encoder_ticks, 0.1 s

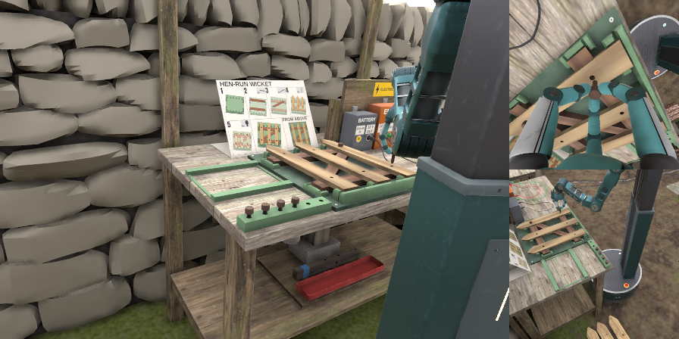R joints 19 15 110 -15 -88 -161, 469 -160 91, -1 1 -100, -74 67 1, 14, tips 0 -15 152, 14 8 151, -13 8 152. Torso joints 701. Base. Camera -528 431 388, 93 -12 -35, -11 -99 6
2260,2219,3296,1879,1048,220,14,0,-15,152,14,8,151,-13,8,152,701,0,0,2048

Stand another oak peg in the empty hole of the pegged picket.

2263,2219,3286,1880,1062,219,0,0,-5,147,2,1,145,-2,2,146,701,0,0,2048
